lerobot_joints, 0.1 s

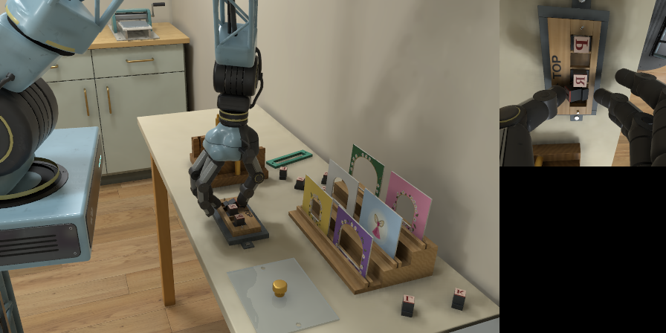R joints 10 35 42 136 -47 29 -117, 430 199 853, -7 -1 -100, -99 -14 8, 37, tips 0 -35 177, 30 50 178, 0 25 179, -30 51 178. Torso joints 493. Camera 274 -733 1378, 19 88 -43, 98 -21 1
{"j1.pos": 9.8, "j2.pos": 34.7, "j3.pos": 42.3, "j4.pos": 136.3, "j5.pos": -46.9, "j6.pos": 29.3, "j7.pos": -116.6, "grip.pos": 24, "thumb_x.pos": 0.0, "thumb_y.pos": -34.7, "thumb_z.pos": 176.6, "index_x.pos": 30.3, "index_y.pos": 50.2, "index_z.pos": 178.0, "middle_x.pos": 0.0, "middle_y.pos": 25.3, "middle_z.pos": 178.9, "ring_x.pos": -30.3, "ring_y.pos": 50.5, "ring_z.pos": 177.9, "t1.pos": 492.9}

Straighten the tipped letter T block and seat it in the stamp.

{"j1.pos": 9.9, "j2.pos": 34.6, "j3.pos": 42.3, "j4.pos": 136.3, "j5.pos": -46.9, "j6.pos": 29.3, "j7.pos": -116.6, "grip.pos": 21, "thumb_x.pos": 0.0, "thumb_y.pos": -34.2, "thumb_z.pos": 176.5, "index_x.pos": 30.3, "index_y.pos": 50.2, "index_z.pos": 177.9, "middle_x.pos": 0.0, "middle_y.pos": 21.7, "middle_z.pos": 178.1, "ring_x.pos": -30.3, "ring_y.pos": 50.6, "ring_z.pos": 177.8, "t1.pos": 492.7}
